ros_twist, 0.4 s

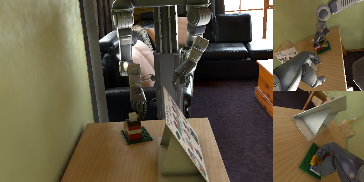R 417 -70 89, 5 -11 -99, 89 46 0, 25, tips 15 26 124, 24 66 125, 6 66 125, -10 42 56, -22 42 51. L 303 134 203, 0 0 -100, -68 73 0, 44, tips 15 -17 124, 24 -76 125, 6 -76 125, -10 -40 66, -21 -39 60. Base. Camera 2005 337 777, -92 -24 -32, -23 97 -8

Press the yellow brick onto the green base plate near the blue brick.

right_twist: {linear: {x: -0.005, y: 0.012, z: -0.106}, angular: {x: 0.00, y: 0.00, z: 0.00}}
right_gripper: {position: 0.011}
right_thumb: {thumb_x: 0.000, thumb_y: 0.000, thumb_z: 0.000}
right_index: {index_x: 0.000, index_y: 0.000, index_z: 0.000}
right_middle: {middle_x: 0.000, middle_y: 0.000, middle_z: 0.000}
right_ring: {ring_x: 0.000, ring_y: 0.000, ring_z: 0.000}
right_little: {little_x: 0.000, little_y: 0.000, little_z: 0.000}
left_twist: {linear: {x: 0.000, y: 0.000, z: 0.000}, angular: {x: 0.00, y: 0.00, z: 0.00}}
left_gripper: {position: 0.044}
left_thumb: {thumb_x: 0.000, thumb_y: 0.000, thumb_z: 0.000}
left_index: {index_x: 0.000, index_y: 0.000, index_z: 0.000}
left_middle: {middle_x: 0.000, middle_y: 0.000, middle_z: 0.000}
left_ring: {ring_x: 0.000, ring_y: 0.000, ring_z: 0.000}
left_little: {little_x: 0.000, little_y: 0.000, little_z: 0.000}
cmd_vel: {linear: {x: 0.000, y: 0.000}, angular: {z: 0.000}}
